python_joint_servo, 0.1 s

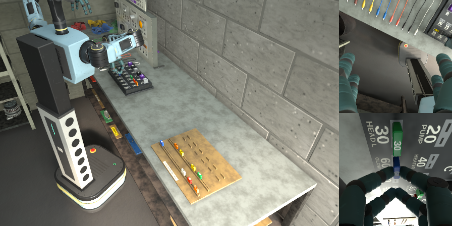R joints 92 6 -109 90 97 -97 108, 373 -44 917, -15 -42 -90, 91 -41 4, 1, tips 19 -7 130, 19 10 131, -19 5 130, -19 -4 130. L joints 154 52 -122 97 -52 107 -50, 402 272 1261, 0 0 -100, 0 -100 0, 112, tips 19 66 131, 19 -66 131, -19 -66 131, -19 66 131. Torso joints 726. Base. Camera -718 -1222 1828, 64 44 -63, 58 -82 1
right.servo_j([1.598, 0.097, -1.901, 1.573, 1.700, -1.691, 1.890])
right.gripper.move(0.001)
right.move_thumb(0.019, -0.007, 0.130)
right.move_index(0.019, 0.010, 0.131)
right.move_middle(-0.019, 0.005, 0.130)
right.move_ring(-0.019, -0.004, 0.130)
left.servo_j([2.680, 0.907, -2.124, 1.691, -0.903, 1.874, -0.870])
left.gripper.move(0.112)
left.move_thumb(0.019, 0.066, 0.131)
left.move_index(0.019, -0.066, 0.131)
left.move_middle(-0.019, -0.066, 0.131)
left.move_ring(-0.019, 0.066, 0.131)
torso.move(0.726)
base.move(0.000, 0.000, 0.000)

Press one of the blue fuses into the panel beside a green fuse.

right.servo_j([1.596, 0.092, -1.903, 1.567, 1.701, -1.692, 1.890])
right.gripper.move(0.000)
right.move_thumb(0.019, 0.009, 0.121)
right.move_index(0.019, -0.016, 0.116)
right.move_middle(-0.019, -0.018, 0.115)
right.move_ring(-0.019, 0.019, 0.115)
left.servo_j([2.681, 0.910, -2.124, 1.695, -0.903, 1.872, -0.869])
